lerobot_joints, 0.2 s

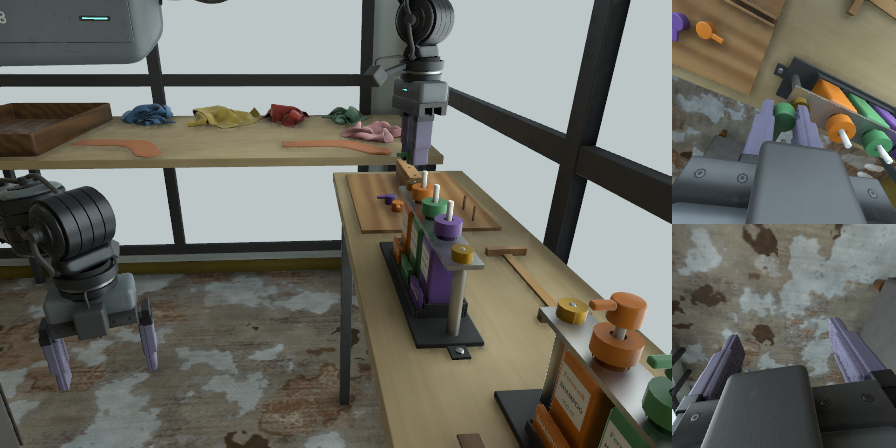R joints 7 -5 -37 91 0 -99 38, 391 24 750, 0 0 -100, 0 -100 0, 94. L joints 111 0 109 121 63 9 -121, 294 525 966, 0 0 -100, 100 -4 0, 23. Torso joints 419. Base. Camera 938 128 1163, -85 34 -40, 37 93 1
{"right_j1.pos": 6.8, "right_j2.pos": -5.2, "right_j3.pos": -37.2, "right_j4.pos": 90.7, "right_j5.pos": -0.2, "right_j6.pos": -99.3, "right_j7.pos": 37.8, "right_grip.pos": 100, "left_j1.pos": 110.8, "left_j2.pos": -0.5, "left_j3.pos": 109.2, "left_j4.pos": 120.6, "left_j5.pos": 63.3, "left_j6.pos": 8.6, "left_j7.pos": -121.2, "left_grip.pos": 25, "t1.pos": 419.4, "forward.pos": 0.0, "left.pos": 0.0, "turn_left.pos": 0.0}

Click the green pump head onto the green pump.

{"right_j1.pos": 6.8, "right_j2.pos": -5.2, "right_j3.pos": -37.2, "right_j4.pos": 90.6, "right_j5.pos": -0.2, "right_j6.pos": -99.1, "right_j7.pos": 37.7, "right_grip.pos": 100, "left_j1.pos": 113.8, "left_j2.pos": -5.6, "left_j3.pos": 110.2, "left_j4.pos": 115.5, "left_j5.pos": 64.1, "left_j6.pos": 14.1, "left_j7.pos": -111.5, "left_grip.pos": 14, "t1.pos": 420.3, "forward.pos": 0.0, "left.pos": -0.1, "turn_left.pos": 0.0}
